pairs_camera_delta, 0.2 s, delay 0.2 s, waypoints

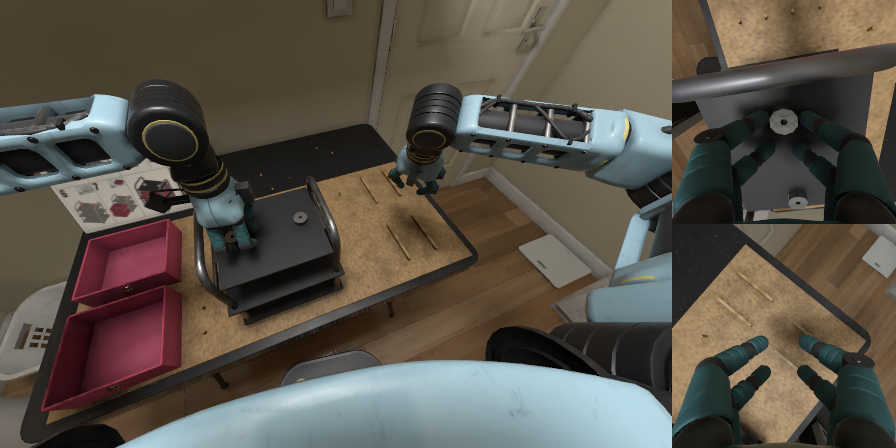R 185 -102 531, 20 22 95, 87 40 -28, 30, tips 18 -23 131, 19 23 131, -19 23 131, -19 -23 131. L -174 21 418, 0 57 82, -20 -80 56, 30, tips 18 23 131, 19 -23 131, -19 -17 130, -19 16 130. Base. Camera 583, 0 -58 -82

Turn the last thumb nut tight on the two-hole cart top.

R: position x=+0 y=+0 z=+0 rotation rx=+0.0 ry=+0.1 rz=+0.1 grip=+1 thumb thumb_x=+0 thumb_y=+0 thumb_z=+0 index index_x=+0 index_y=+0 index_z=+0 middle middle_x=+0 middle_y=+0 middle_z=+0 ring ring_x=+0 ring_y=+0 ring_z=+0 | L: position x=-10 y=-11 z=+7 rotation rx=-0.2 ry=-29.5 rz=-41.9 grip=+2 thumb thumb_x=+0 thumb_y=+1 thumb_z=+0 index index_x=+0 index_y=-1 index_z=+0 middle middle_x=+0 middle_y=-6 middle_z=+1 ring ring_x=+0 ring_y=+7 ring_z=+1 | base forward=+0 left=+0 turn_left=+0.0
